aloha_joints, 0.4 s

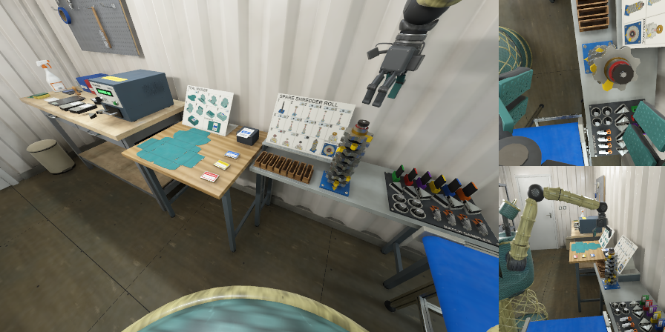R joints 160 1 -14 90 5 -71 120, 733 -355 427, 1 0 -100, 70 -71 0, 112. Torso joints 557. Base. Camera 135 9 615, 76 8 -64, 11 -99 0
[2.792, 0.009, -0.252, 1.563, 0.087, -1.231, 2.091, 1.00, 0.557, 0.000, 0.000, 0.000]

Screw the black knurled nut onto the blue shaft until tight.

done
